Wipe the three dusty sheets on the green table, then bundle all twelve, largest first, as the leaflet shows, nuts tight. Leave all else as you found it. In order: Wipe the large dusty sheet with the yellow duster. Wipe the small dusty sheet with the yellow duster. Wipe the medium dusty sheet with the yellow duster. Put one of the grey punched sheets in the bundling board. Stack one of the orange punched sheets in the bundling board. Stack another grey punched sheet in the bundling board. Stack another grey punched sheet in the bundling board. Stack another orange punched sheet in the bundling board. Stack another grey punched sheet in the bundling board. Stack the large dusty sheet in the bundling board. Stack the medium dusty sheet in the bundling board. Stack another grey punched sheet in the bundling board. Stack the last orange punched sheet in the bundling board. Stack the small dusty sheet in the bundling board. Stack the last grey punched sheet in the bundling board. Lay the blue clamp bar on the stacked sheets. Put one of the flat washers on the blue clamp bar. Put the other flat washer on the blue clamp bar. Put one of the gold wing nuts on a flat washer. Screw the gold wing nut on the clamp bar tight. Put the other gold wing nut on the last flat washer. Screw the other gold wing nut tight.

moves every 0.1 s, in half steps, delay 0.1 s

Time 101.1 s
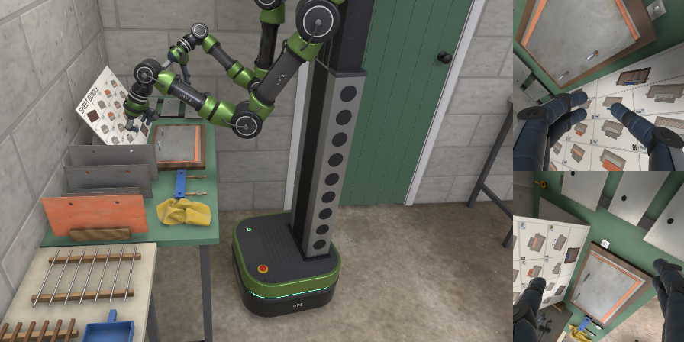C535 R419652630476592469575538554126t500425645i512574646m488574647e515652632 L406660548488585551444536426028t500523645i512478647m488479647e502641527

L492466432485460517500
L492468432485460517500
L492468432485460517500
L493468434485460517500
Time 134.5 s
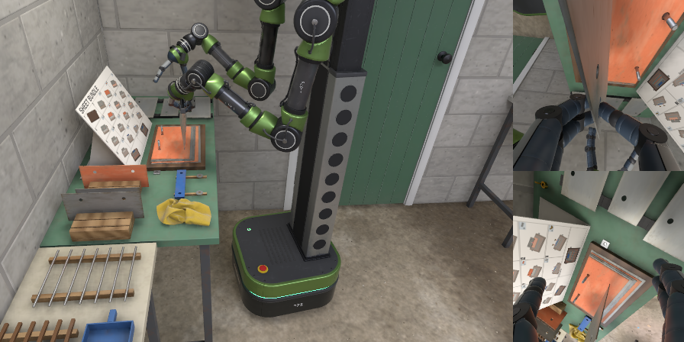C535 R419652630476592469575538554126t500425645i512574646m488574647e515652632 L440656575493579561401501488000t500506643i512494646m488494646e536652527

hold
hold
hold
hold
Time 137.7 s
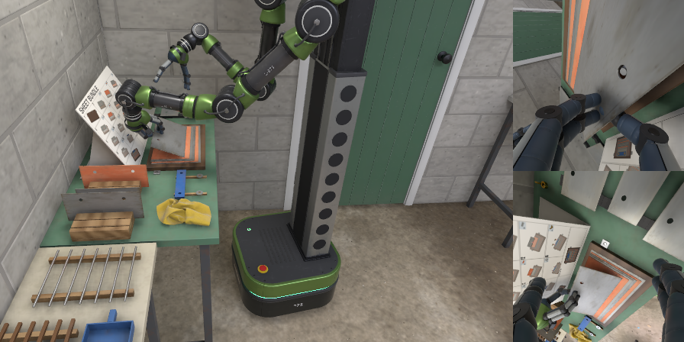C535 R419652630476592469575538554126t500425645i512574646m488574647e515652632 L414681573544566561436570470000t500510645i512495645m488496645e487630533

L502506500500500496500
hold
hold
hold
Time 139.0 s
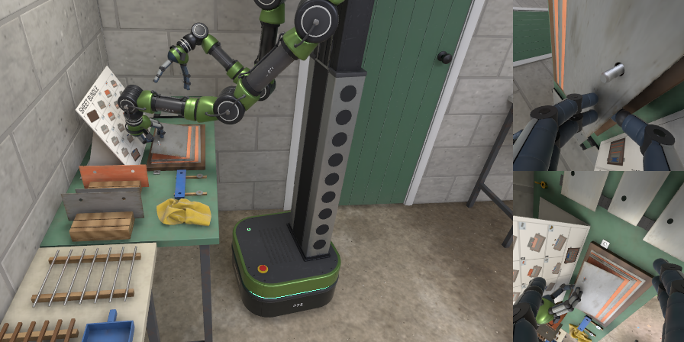C535 R419652630476592469575538554126t500425645i512574646m488574647e515652632 L413685573539570560431565470009t500517646i512490645m488492645e488631533

L493426489496494518500t500509499
L504402482495488510500m500494501
L514410471493478511500t500498500
L523436458489468511500t500496500
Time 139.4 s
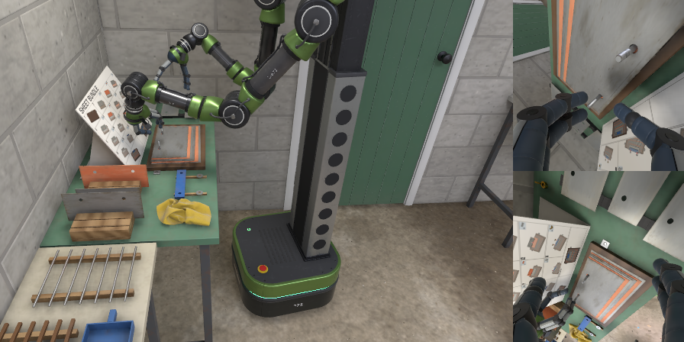C535 R419652630476592469575538554126t500425645i512574646m488574647e515652632 L411673571529575559425556464032t500527645i512478646m488479646e492634532

L526458450487462513500
L528468448485458515500
L526470448485458515500
L526472448485458515500
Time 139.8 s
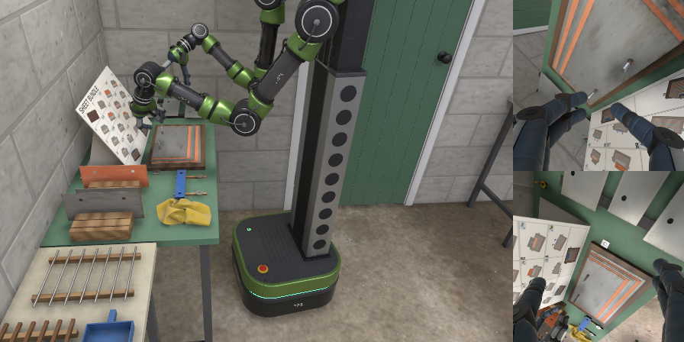C535 R419652630476592469575538554126t500425645i512574646m488574647e515652632 L414665563508582557431546444028t500523645i512478646m488479647e501640530

L526470448485458515500
L526472448485458515500
L526472450485458515500
L526472450485458515500
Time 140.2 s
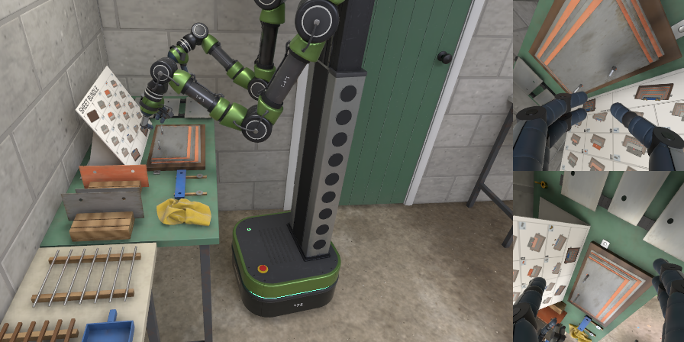C535 R419652630476592469575538554126t500425645i512574646m488574647e515652632 L418660554487586549444535424028t500523645i512478646m488479647e510645529

L526472450485458515500
L526470450485458517500
L526472450485458515500
L526472450483458515500
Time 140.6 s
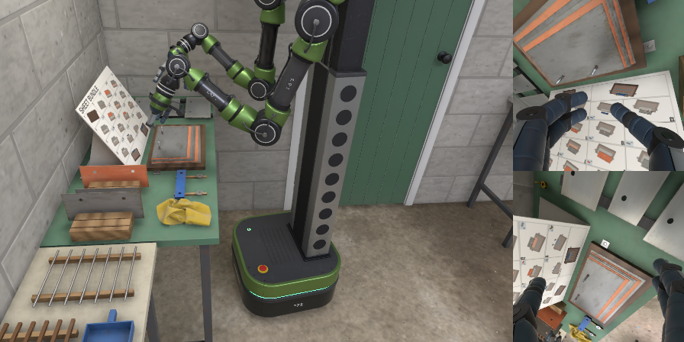C535 R419652630476592469575538554126t500425645i512574646m488574647e515652632 L421656545467587536463523410028t500523645i512478646m488479647e518648529

L524472450483458515500
L524472452483458515500
L524472452485458517500
L526474452485458517500
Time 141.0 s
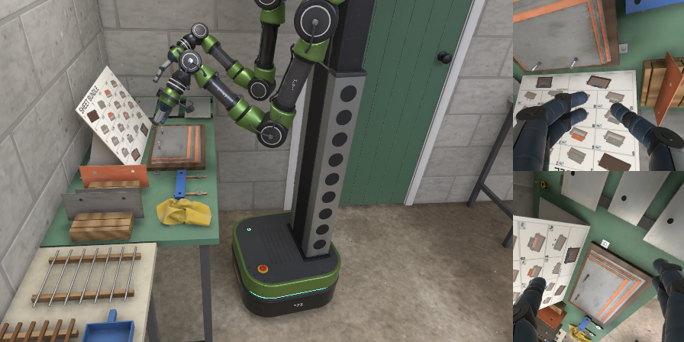C535 R419652630476592469575538554126t500425645i512574646m488574647e515652632 L425651536452586517485511402028t500523645i512478646m488479647e524649529

L524474452485458515500
L522474452485460515500
L520476456487464513500
L517480466489470511500
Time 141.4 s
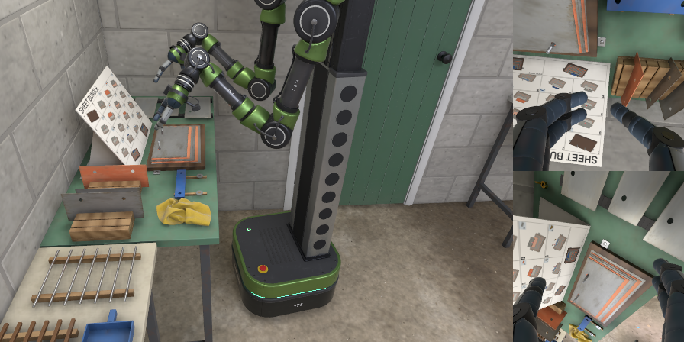C535 R419652630476592469575538554126t500425645i512574646m488574647e515652632 L428646527442581497509503400028t500523645i512478646m488479647e527650529

L510488479493480507500
L505494490
hold
hold
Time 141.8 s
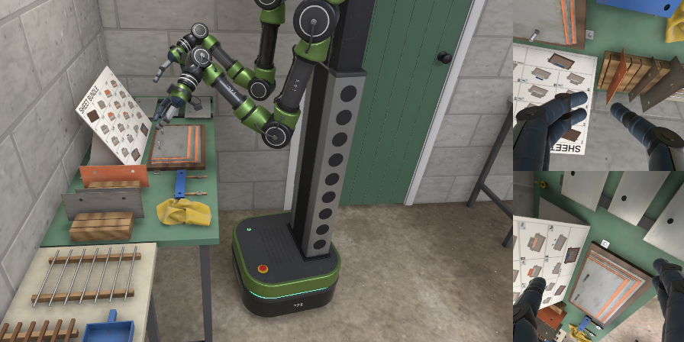C535 R419652630476592469575538554126t500425645i512574646m488574647e515652632 L430644523440579487520499402028t500523645i512478646m488479647e528650529

hold
B501503500
B504511498
B508522495
B513533493
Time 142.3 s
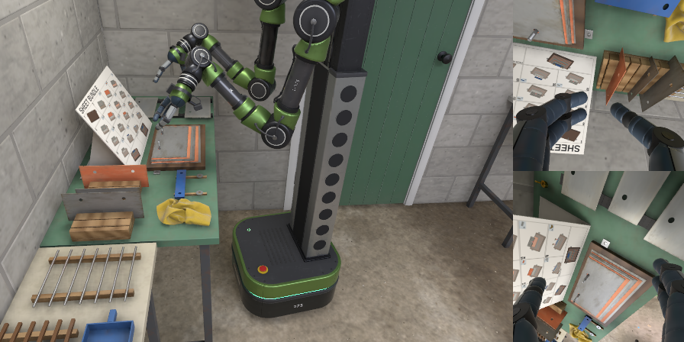C535 R419652629476592469575538554126t500425645i512574646m488574647e515652631 L430644522440579487520499402028t500523645i512478646m488479647e528650528

B516543492
B519551490
B521557489
B523560488
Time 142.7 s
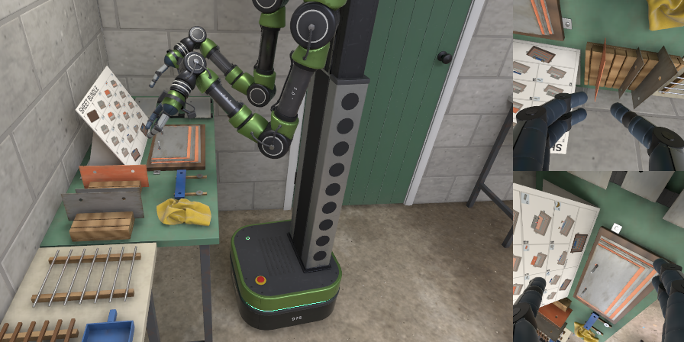C535 R418652616475592470576538553126t500425645i512574646m488574647e515652613 L427644509440579488518499402028t500523645i512478646m488479647e524650510

B523560488
B523559488
B521555489
B519549490
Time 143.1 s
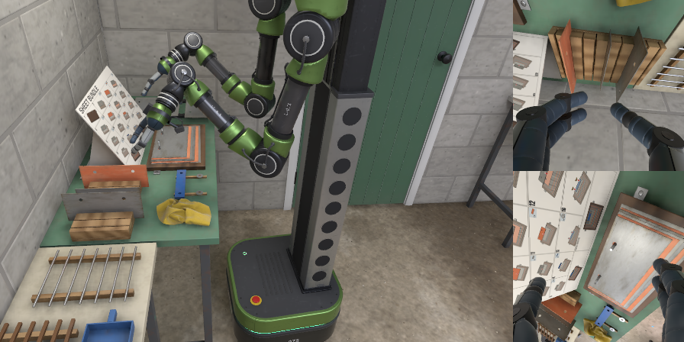C535 R417652593474592471578538550126t500425645i512574646m488574647e512652587 L421644486439579491514499401028t500523645i512478646m488479647e519650483

B516541492
B512532493
B507521496
hold
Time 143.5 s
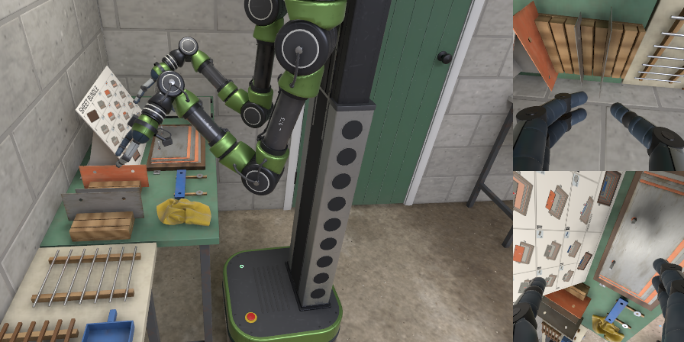C535 R414652574473592472579538548126t500425645i512574646m488574647e510652568 L415645466439579493511500401028t500523645i512478646m488479647e514650465

hold
hold
hold
hold
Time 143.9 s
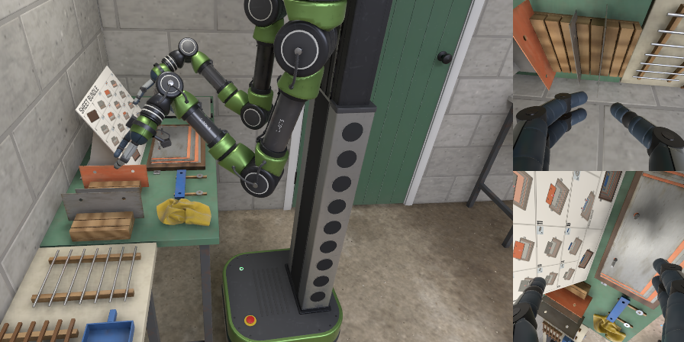C535 R414652573473592471579538547126t500425645i512574646m488574647e510652566 L415644466439579493511499401028t500523645i512478646m488479647e514650463

hold
hold
hold
hold
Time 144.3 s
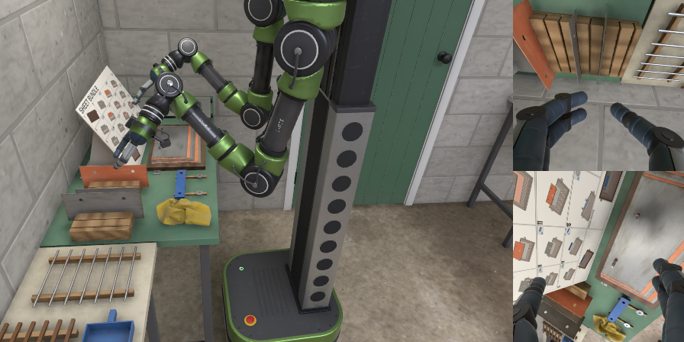C535 R414652572473592472579538547126t500425645i512574646m488574647e510652566 L415644465439579493511499401028t500523645i512478646m488479647e513650463

hold
hold
hold
R510506527502504498500
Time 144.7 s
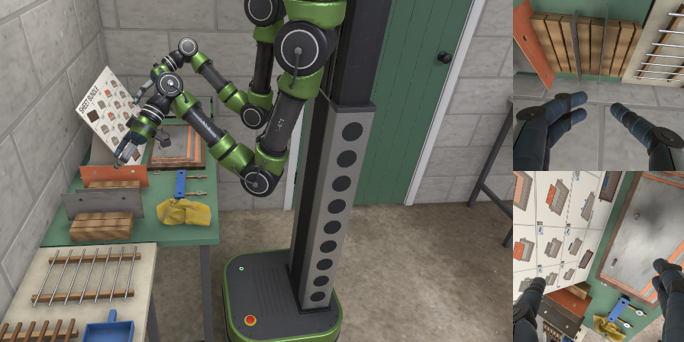C535 R414652573473592471579538547126t500425645i512574646m488574647e510652566 L415644465439579493511499401028t500523645i512478646m488479647e513650463

R517512559503508494500
R526522592507512491500
R531526612509514489500
R534530624509516487500
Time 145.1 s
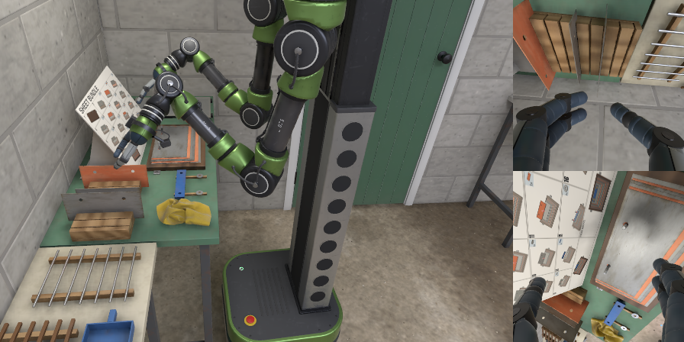C535 R416654581475593474582535545126t500425645i512574646m488574647e510652567 L415644465439579493511499401028t500523645i512478646m488479647e513650463

R535530628509518487500
R535530628509518485500
R534530626511516485500
R534530626511516485500
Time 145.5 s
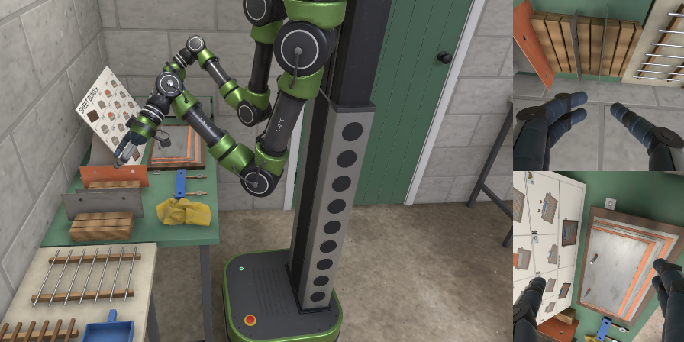C535 R422660603479596480589527538126t500425645i512574646m488574647e507652571 L415644465439579493511499401028t500523645i512478646m488479647e513650463

R534530626511516487500
R535530628511518487500
R535528628511518487500
R535528628511518487500
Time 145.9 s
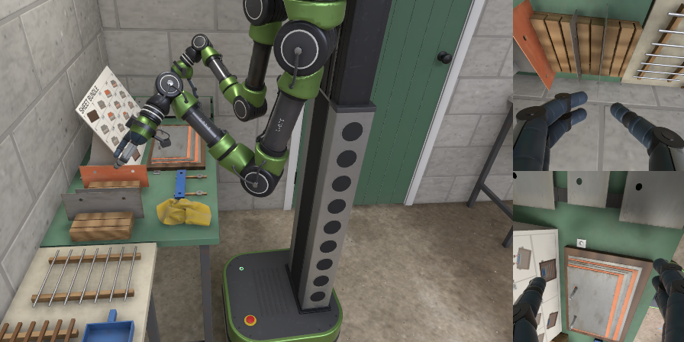C535 R428665625485598487594518530126t500425645i512574646m488574647e503651578 L415644465439579493511499401028t500523645i512478646m488479647e513650463

R534528626511516487500
R534530626511516487500
R534530626511516487500
R532532624509516487500
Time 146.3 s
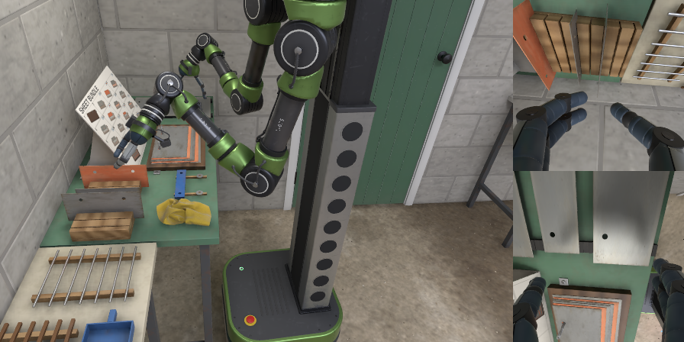C535 R433670644491599493597510522126t500425645i512574646m488574647e499648587 L415644465439579493511499401028t500523645i512478646m488479647e513650463

R532538616509516487500
R523550582507512491500
R514558545
R505544516
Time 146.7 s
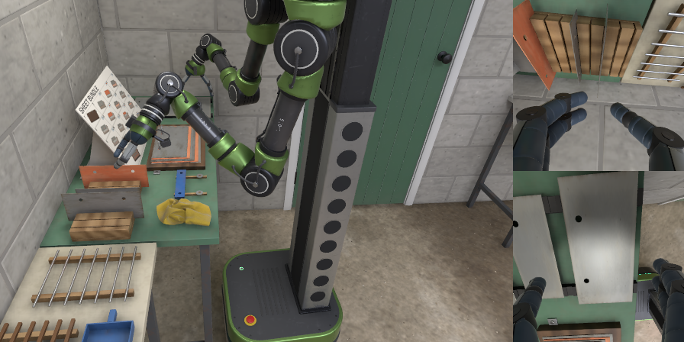C535 R439678667499600498599501513126t500425645i512574646m488574647e497645597 L415644465439579493511499401028t500523645i512478646m488479647e513650463

R504524504
R502506500
R502500498502500500500
hold
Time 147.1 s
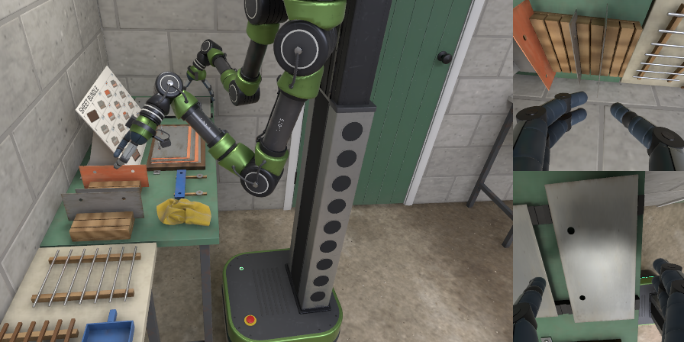C535 R439684670500600499599500512126t500425645i512574646m488574647e497645597 L415644465439579493511499401028t500523645i512478646m488479647e514650463

hold
R502520498
R502542498
R502558498
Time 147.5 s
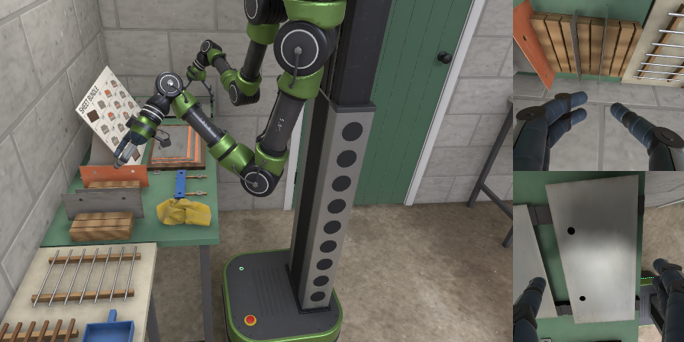C535 R439684669500600500599500512126t500425645i512574646m488574647e497645597 L415644465439579493511499401028t500523645i512478646m488479647e513650463

R502558498
R502540498
hold
hold
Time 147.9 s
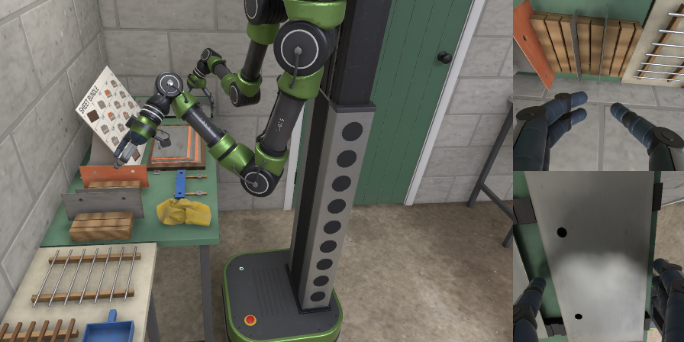C535 R439694669500600500599500512126t500425645i512574646m488574647e498646596 L415644465439579493511499401028t500523645i512478646m488479647e513650463

hold
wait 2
Rt500505500i500495500m500496500
Rt500512500i500488500m500488500
Ri500489500
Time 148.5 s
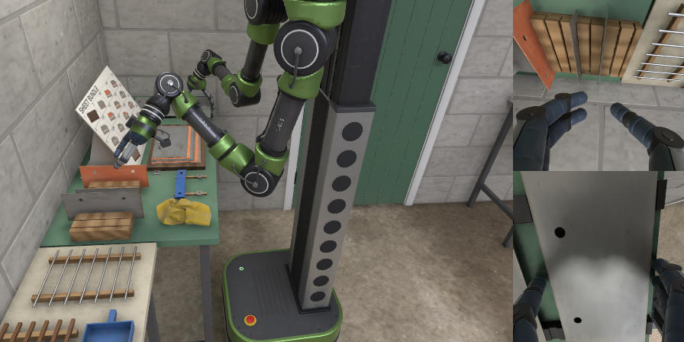C535 R439695669500600500599500512126t500426645i512573647m488573647e498646595 L415644465439579493511499401028t500523645i512478646m488479647e513650463

Rt500508503i500495502m500495502
Rt500520505i500485505m500486505
Rt500535504i500473505m500474505
Rt500539502i500469504m500470504
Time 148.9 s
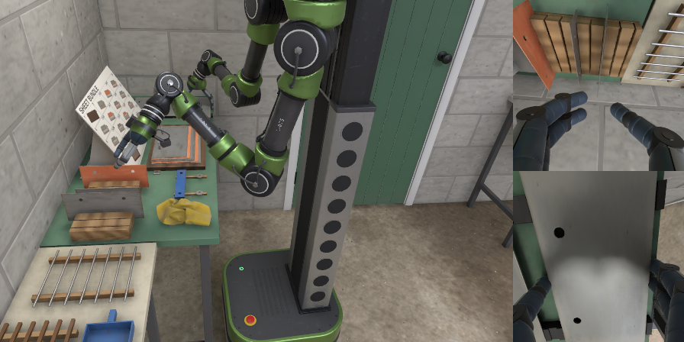C535 R439695669500600500599500512115t500434647i512567647m488567648e498646595 L415644465439579493511499401028t500523645i512478646m488479647e513650463

Rt500540501i500467503m500468503
R504496498t500540500i500466502
R504480498
R502460498
R499434492
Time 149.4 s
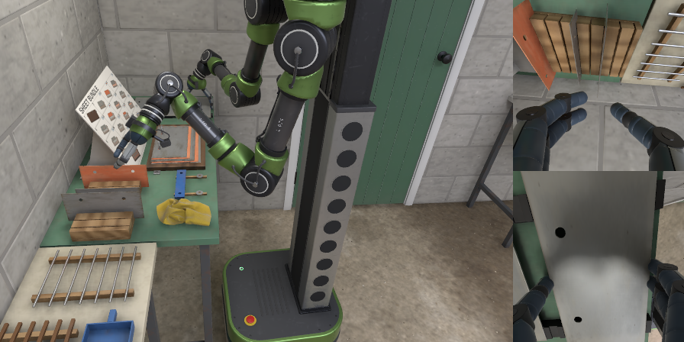C535 R439694669500600500599500512113t500436647i512566647m488566648e498646595 L415644465439579493511499401028t500523645i512478646m488479647e513650463

R498418476
R493426438500502500500
R488446403500502502500
R484464377
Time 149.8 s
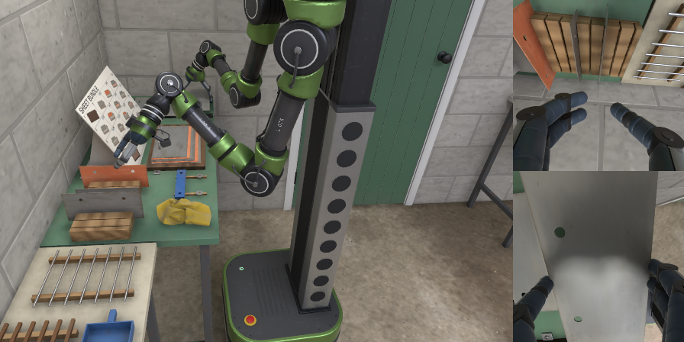C535 R438682663500600500599500511113t500436647i512566647m488566648e498646594 L415644465439579493511499401028t500523645i512478646m488479647e514650463

R483472367
R483476365500502502500
R483478365
R483480365498500502500
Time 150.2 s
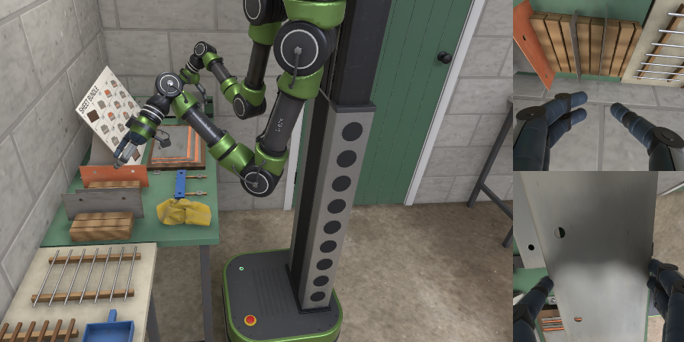C535 R435678641499600501599501510113t500436647i512566647m488566648e503651580 L415644465439579493511499401028t500523645i512478646m488479647e514650463

R481480367
R481482367
R481484365
R481486365
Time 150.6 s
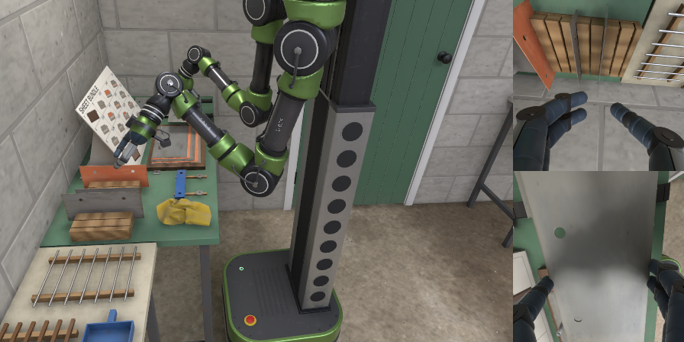C535 R431675618498600501599502510113t500436647i512566647m488566648e510652569 L415644465439579493511499401028t500523645i512478646m488479647e513650463

R481488365
R481488365500500500500
R481490365498500498500
R481492371498498498500
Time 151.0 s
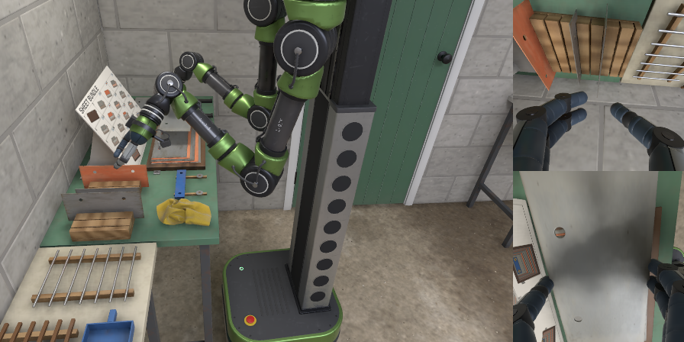C535 R427674595499600501599501510113t500436647i512566647m488566648e517652563 L415644465439579493511499401028t500523645i512478646m488479647e513650463

R482498383498498498500
R489516415
R496534450
R500530480
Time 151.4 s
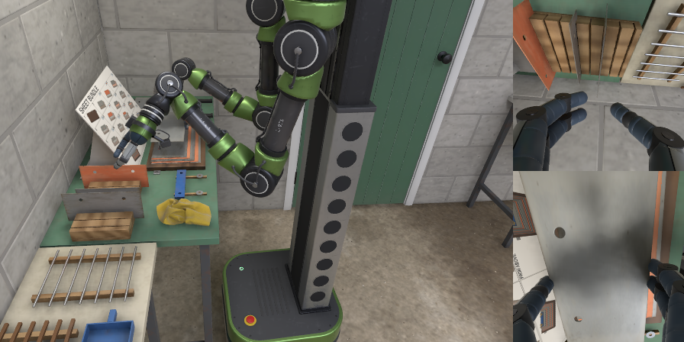C535 R424675577500600501599500511113t500436647i512566647m488566648e520652563 L415644465439579493511499401028t500523645i512478646m488479647e513650463

R501516494
R502502500500500500500
hold
hold
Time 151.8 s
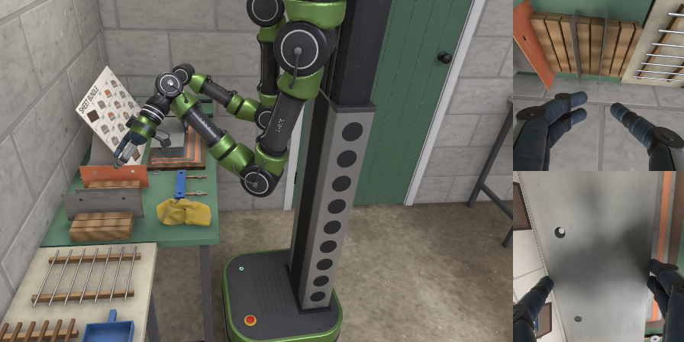C535 R424679575500600500599500511113t500436647i512566647m488566648e522652563 L415644465439579493511499401028t500523645i512478646m488479647e513650463

hold
R502500500498500500500
R502502502496498500500
R502506502
R502508502
R502508500498500500500
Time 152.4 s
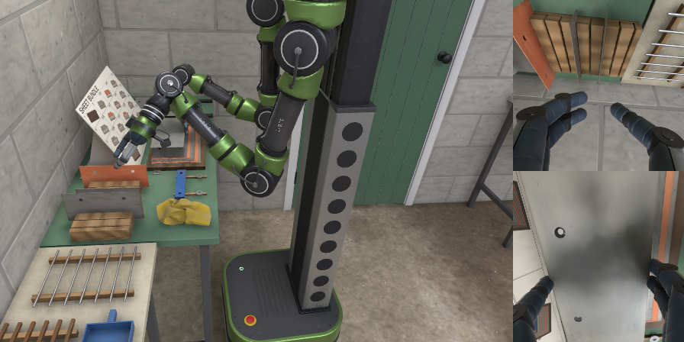C535 R424680576500600499599500512113t500436647i512566647m488566648e522652563 L415644465439579493511499401028t500523645i512478646m488479647e513650463

R502508500
hold
hold
hold
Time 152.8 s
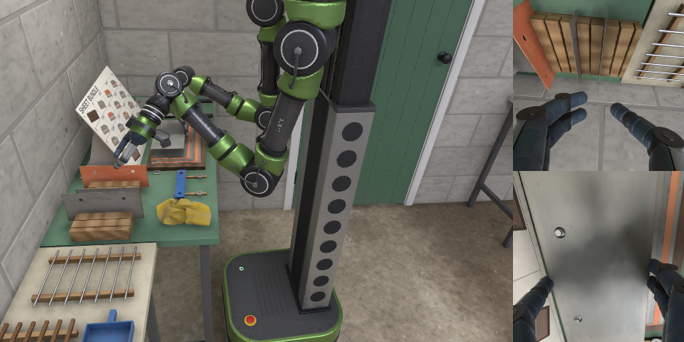C535 R424682576501600498599500512113t500436647i512566647m488566648e522652563 L415644465439579493511499401028t500523645i512478646m488479647e513650463

hold
R502502498
R502510498
R502516498
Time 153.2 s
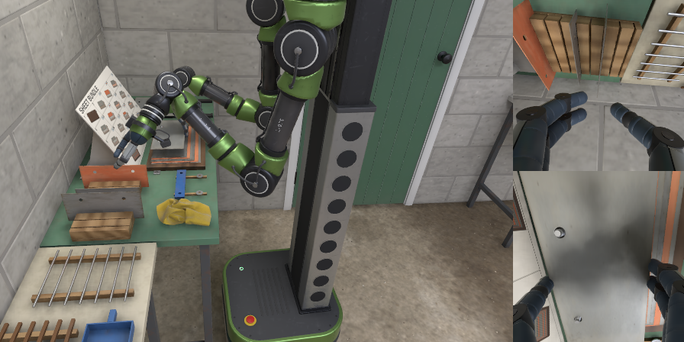C535 R424682576500600498599500512113t500436647i512566647m488566648e522652563 L415644465439579493511499401028t500523645i512478646m488479647e513650463

R502518500
R502518500
R502518500
hold
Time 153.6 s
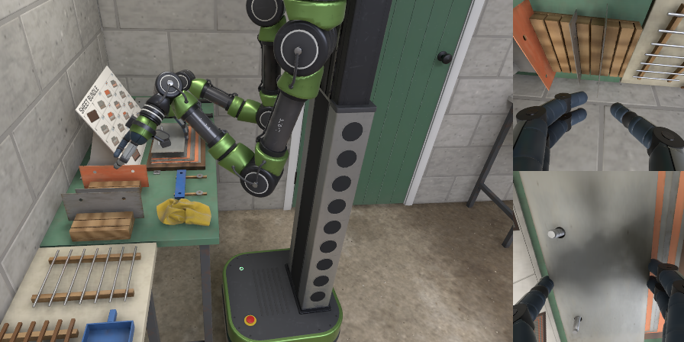C535 R424686576501600498599500512113t500436647i512566647m488566648e523652563 L415644465439579493511499401028t500523645i512478646m488479647e513650463

hold
hold
hold
R502500500t500520503i500483503m500484503
Rt500501500i500500501m500500501
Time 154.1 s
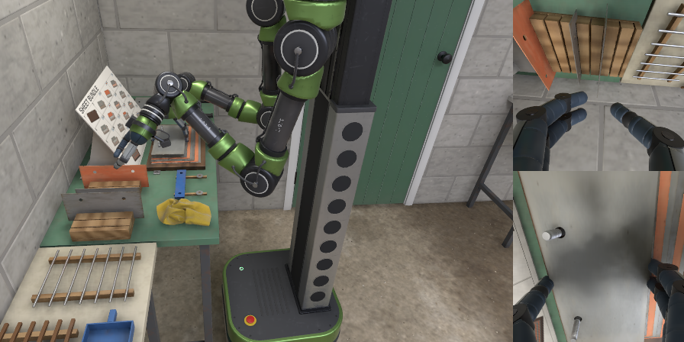C535 R424688576501600498599500512113t500436647i512566647m488566648e524652563 L415644465439579493511499401028t500523645i512478646m488479647e513650463

Rt500499500i500501500m500501500
Rt500497500i500502500m500502500
Rt500495500i500504500m500502500
Rt500493500i500505500m500504500
